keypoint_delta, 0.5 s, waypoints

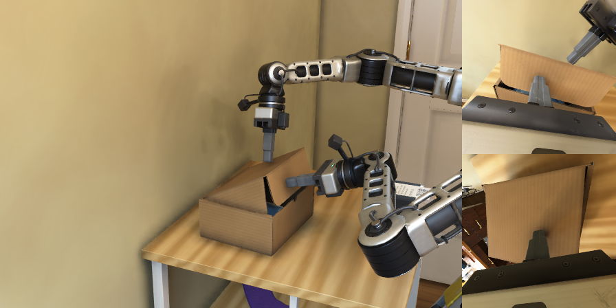R 91 481 1308, -6 94 -34, 40 34 85, 0. L 141 502 1198, -87 31 39, 41 0 91, 0. Base. Camera 652, 0 34 94, 100 0 0

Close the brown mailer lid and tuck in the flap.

R496502489500499499500499499 L502508513498486506494486498 B500500500
